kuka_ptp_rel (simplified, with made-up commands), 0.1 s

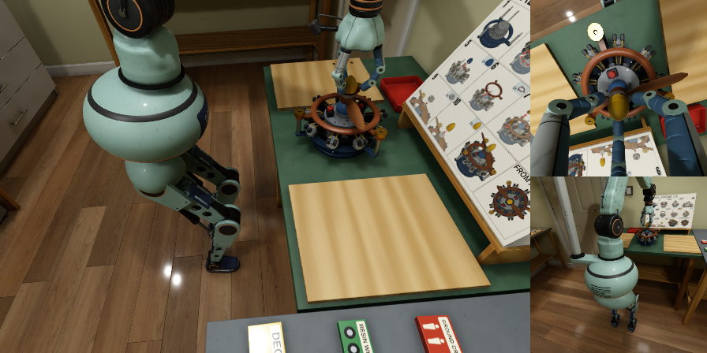R joints 20 19 106 4 48 -62, 428 -159 970, -1 0 -100, 77 64 -1, 45, tips 0 -31 147, 26 15 146, -26 15 147. Torso joints 268. Base. Camera 204 -758 1342, 2 67 -74, 100 -8 -4

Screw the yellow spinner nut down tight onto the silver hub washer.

PTP_REL {A1 0.02, A2 0.05, A3 -0.05, A4 -0.02, A5 -0.02, A6 -12.02}
GRIP(45.3)
